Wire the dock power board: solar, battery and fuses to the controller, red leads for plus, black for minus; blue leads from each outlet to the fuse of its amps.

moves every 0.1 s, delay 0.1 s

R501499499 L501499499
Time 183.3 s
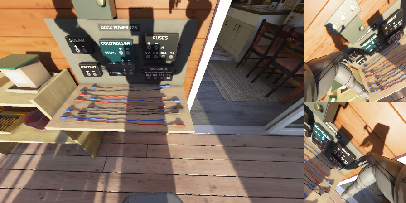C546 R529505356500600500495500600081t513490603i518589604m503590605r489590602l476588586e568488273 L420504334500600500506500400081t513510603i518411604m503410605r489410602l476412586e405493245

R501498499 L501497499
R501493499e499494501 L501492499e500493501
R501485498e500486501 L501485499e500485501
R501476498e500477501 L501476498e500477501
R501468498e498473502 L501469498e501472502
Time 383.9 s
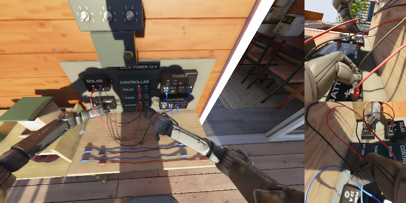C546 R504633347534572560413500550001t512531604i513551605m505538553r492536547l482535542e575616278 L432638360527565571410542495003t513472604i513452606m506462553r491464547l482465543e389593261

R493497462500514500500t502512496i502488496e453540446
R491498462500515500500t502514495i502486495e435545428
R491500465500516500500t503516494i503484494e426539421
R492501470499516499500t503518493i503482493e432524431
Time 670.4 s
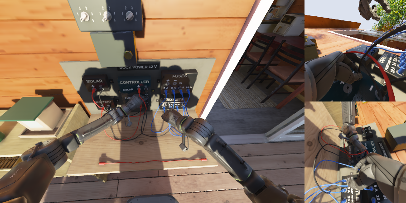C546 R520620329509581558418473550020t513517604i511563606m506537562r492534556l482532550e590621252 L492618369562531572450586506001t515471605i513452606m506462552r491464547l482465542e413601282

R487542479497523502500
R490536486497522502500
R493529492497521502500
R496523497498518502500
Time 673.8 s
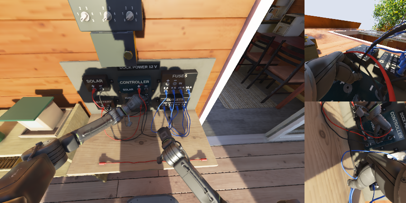C546 R519650328527585545447474581016t512519604i512558606m506537562r492534556l482532550e569630235 L492618369562531572450586506001t515471605i513452606m506462552r491464547l482465542e413601282

Rt500504500i500491500
Rt500504500i500491499
Rt500504500i500493498
Rt500505500i500495499
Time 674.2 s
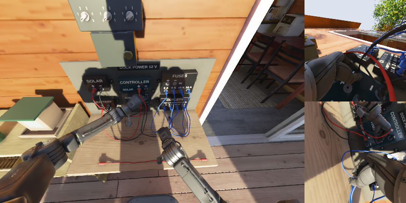C546 R519650328527585545447474581006t512524604i513547607m506537562r492534556l482532550e569630235 L492618369562531572450586506001t515471605i513452606m506462552r491464547l482465542e413601282

Rt500505500i500497499
Rt500505500
Rt500505500i500499500
Rt500505500
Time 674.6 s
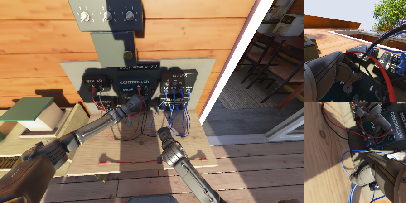C546 R519650328527585545447474581000t513530605i514542605m506537562r492534556l482532550e569630235 L492618369562531572450586506001t515471605i513452606m506462552r491464547l482465542e413601282

Rt500505500
Rt500503499i500498499
Rt501507498i501493498m500500499r500500499
Rt501506498m500500497r500500497l500500498
Rt501505498i501495498
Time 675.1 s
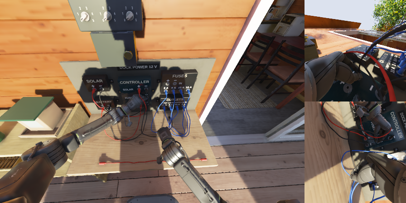C546 R519650328527585545447474581000t512533605i514543605m506537562r492534555l482532550e569630235 L492618369562531572450586506001t515471605i513452606m506462552r491464547l482465542e413601282

Ri501495498m500500497
Rr500501498l501501498
Rm500500498
Rl500501499
hold
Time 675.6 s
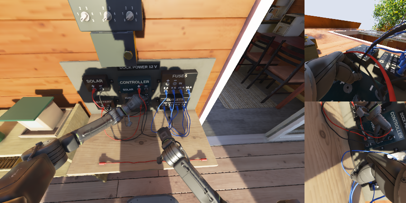C546 R519650328527585545447474581000t513533604i514542605m506537557r492535551l482533546e569630235 L492618369562531572450586506001t515471605i513452606m506462552r491464547l482465542e413601282

Rt500504499
Ri500496499
hold
Ri501496499
R501498499i501495498
R503496499500498501500t501510496i502490496
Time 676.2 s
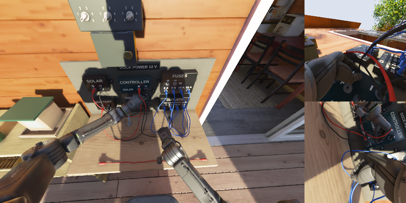C546 R519650328527585545447474581000t512533604i514542605m506537557r492535551l482534546e569630235 L492618369562531572450586506001t515471605i513452606m506462552r491464547l482465542e413601282

R505491499499496502500t502515494i503485493m500500499r500500498l500501499
R508486499499493503500t502516494i502484493m500500498l500501498
R512479499498489504500i503485493m500500497r500500498
R515473499498486505500i503485493r500500498l500501498
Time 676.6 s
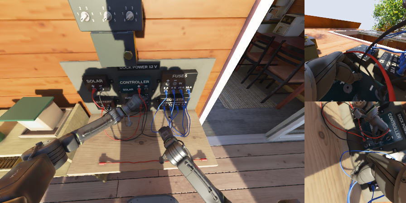C546 R520648328524586545445474579000t511534604i515541605m506537556r492535550l482534545e572630236 L492618369562531572450586506001t515471605i513452606m506462552r491464547l482465542e413601282

R517467500498483506500m500501498r500501498
R519464501497482506500
R519461504497481506500m500501499l500500499
R520459506497482506500
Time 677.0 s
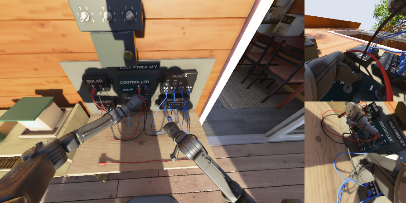C546 R525638328511588546433472569000t510534604i514540605m506538553r492535548l482535543e585625241 L492618369562531572450586506001t515471605i513452606m506462552r491464547l482465542e413601282

R520458508497482506500r499501499
R519458510497483506500
R518459511497484506500
R517459512498485506500
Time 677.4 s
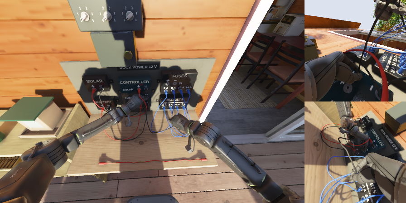C546 R530626331497590544423470557000t510534604i514540605m506538553r491536547l481535543e601614250 L492618369562531572450586506001t515471605i513452606m506462552r491464547l482465542e413601282

R516458512498486506500
R514457512498486506500
R511456511498488506500
R508456510498490507500
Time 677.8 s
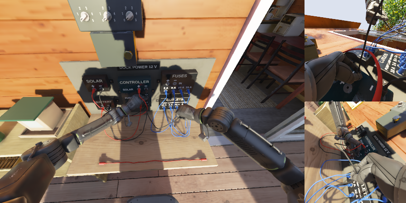C546 R535612335484590540417466544000t510534604i514540605m506538553r491536547l481535543e613598258 L492618369562531572450586506001t515471605i513452606m506462552r491464547l482465542e413601282

R505455508499492508500
R503455506499493508500
R501456502499493508500
R500457497499492509500
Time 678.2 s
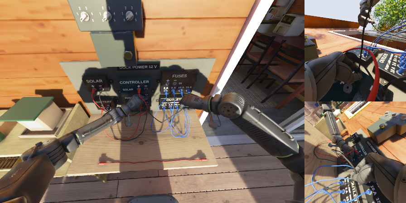C546 R536601337475589538416461538000t510534604i514540605m506538553r491536547l481535543e615593262 L492618369562531572450586506001t515471605i513452606m506462552r491464547l482465542e413601282

R497464487499491511500
R495472478499490512500
R492485469499490512500
R489496464499491511500
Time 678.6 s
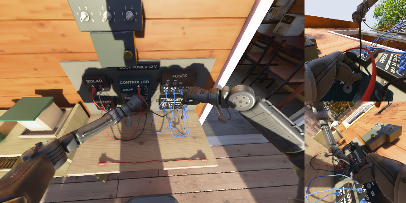C546 R535590333463586534418452531000t510534604i514540605m506538553r491536547l481535543e617590262 L492618368562531572450586506001t515471605i513452606m506462552r491464547l482465542e413601282

R486506462499493508500
R483513463499495505500
R481520467499497501500
R480525470499499498500
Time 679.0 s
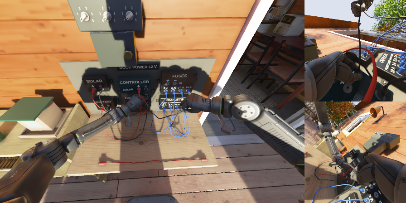C546 R530592321453583530420446526000t510534604i514540605m506538553r491536547l481535543e619591254 L492618369562531572450586506001t515471605i513452606m506462552r491464547l482465542e413601282

R480527475498500497500
R482527479498501496500
R485526484498501496500
R488525489499501496500
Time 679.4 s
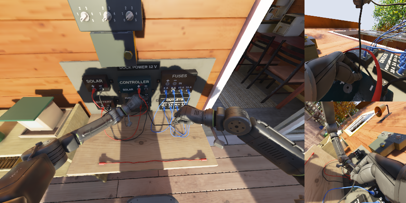C546 R525599315456585529419449527000t510534604i514540605m506538553r491536547l481535543e618593252 L492618369562531572450586506001t515471605i513452606m506462552r491464547l482465542e413601282

R491521493499501496500
R494517496499501497500
R496512497
R498508498499501498500
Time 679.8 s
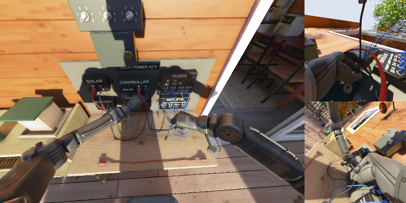C546 R522606313459587528417452528000t510534604i514540605m506538553r491536547l481535543e616596251 L492618369562531572450586506001t515471605i513452606m506462552r491464547l482465542e413601282

hold
R499502499
hold
hold
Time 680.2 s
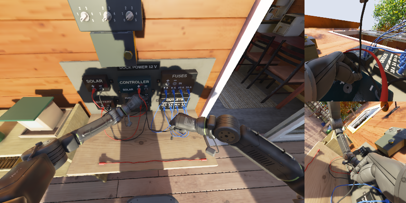C546 R522608313461588528417453529000t510534604i514540605m506538553r491536547l481535543e616597251 L492618369562531572450586506001t515471605i513452606m506462552r491464547l482465542e413601282

hold
hold
hold
hold
